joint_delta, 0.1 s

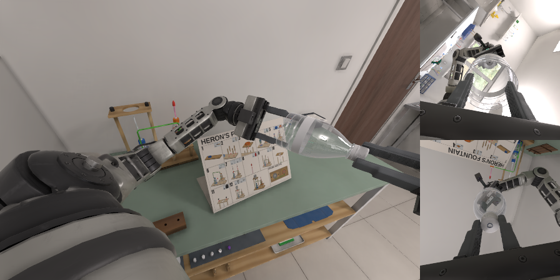R joints 52 37 -45 102 127 -49 100, 444 5 399, -1 100 -4, -91 -3 -41, 29. L joints 32 43 -15 98 134 -71 58, 443 144 393, 2 -100 4, 50 5 86, 55. Torso joints 471. Base. Head 45 36. Camera 102 62 581, 57 57 -58, 71 -71 0

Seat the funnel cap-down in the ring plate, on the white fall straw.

R529525451503547539726490 L502499499497502492498503 B500500500
